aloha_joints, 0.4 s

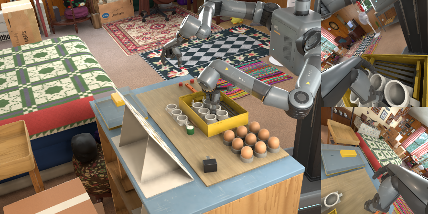R joints 93 48 -78 98 68 -103 115, 633 -104 999, -1 1 -100, 66 -75 -1, 43, tips 17 7 123, 27 89 125, 6 43 75, -13 41 66. L joints 42 49 -33 105 101 -91 -62, 500 116 852, 1 -1 -100, 43 90 0, 31, tips 17 -13 123, 26 -76 125, 6 -45 64, -14 -43 57. Torso joints 557. Base. Camera 950 1445 1704, -13 -85 -51, -98 20 -9
[0.741, 0.862, -0.578, 1.841, 1.756, -1.582, -1.079, 0.33, 0.017, -0.013, 0.123, 0.026, -0.076, 0.125, 0.006, -0.045, 0.064, -0.014, -0.043, 0.057, 1.620, 0.838, -1.366, 1.718, 1.187, -1.797, 1.999, 0.45, 0.017, 0.007, 0.123, 0.027, 0.089, 0.125, 0.006, 0.043, 0.075, -0.013, 0.041, 0.066, 0.557, 0.000, 0.000, 0.000]

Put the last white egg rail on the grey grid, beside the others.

[0.742, 0.921, -0.509, 1.868, 1.791, -1.580, -0.990, 0.38, 0.017, -0.010, 0.123, 0.026, -0.082, 0.125, 0.006, -0.043, 0.072, -0.013, -0.041, 0.063, 1.586, 0.529, -1.447, 1.474, 1.122, -1.747, 2.099, 0.38, 0.017, 0.010, 0.123, 0.027, 0.084, 0.125, 0.006, 0.044, 0.075, -0.013, 0.041, 0.066, 0.558, 0.000, 0.000, 0.000]
